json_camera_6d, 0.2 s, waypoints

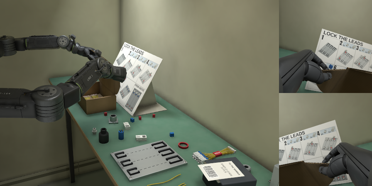R -99 -83 1320, -14 19 97, 99 -3 15, 1, tips 12 30 104, 13 50 105, 6 37 62, -8 34 55, -18 33 50. L -237 -183 1566, 60 72 -35, -68 24 -69, 0, tips 13 -32 104, 14 -46 106, 5 -37 62, -8 -34 55, -18 -33 50. Base. Camera 593, 3 -93 -36
{"right": {"position": [-0.099, -0.083, 1.320], "rotation": [-0.052, -0.982, 0.179, 0.989, -0.026, 0.147], "gripper": 0.001, "thumb": [0.012, 0.030, 0.104], "index": [0.013, 0.050, 0.105], "middle": [0.006, 0.037, 0.062], "ring": [-0.008, 0.034, 0.055], "little": [-0.018, 0.033, 0.050]}, "left": {"position": [-0.237, -0.183, 1.566], "rotation": [0.408, -0.656, -0.635, -0.685, 0.240, -0.688], "gripper": 0.000, "thumb": [0.013, -0.032, 0.104], "index": [0.014, -0.046, 0.106], "middle": [0.005, -0.037, 0.062], "ring": [-0.008, -0.034, 0.055], "little": [-0.018, -0.033, 0.050]}, "base": [0.000, 0.000, 0.000]}

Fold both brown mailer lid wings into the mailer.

{"right": {"position": [-0.102, -0.082, 1.319], "rotation": [-0.001, -0.988, 0.157, 0.999, 0.007, 0.047], "gripper": 0.000, "thumb": [0.012, 0.034, 0.104], "index": [0.013, 0.046, 0.105], "middle": [0.006, 0.037, 0.061], "ring": [-0.008, 0.034, 0.054], "little": [-0.017, 0.033, 0.050]}, "left": {"position": [-0.239, -0.182, 1.565], "rotation": [0.424, -0.685, -0.592, -0.604, 0.273, -0.749], "gripper": 0.001, "thumb": [0.013, -0.034, 0.104], "index": [0.014, -0.044, 0.106], "middle": [0.005, -0.037, 0.062], "ring": [-0.009, -0.034, 0.056], "little": [-0.018, -0.033, 0.050]}, "base": [0.000, 0.000, 0.000]}
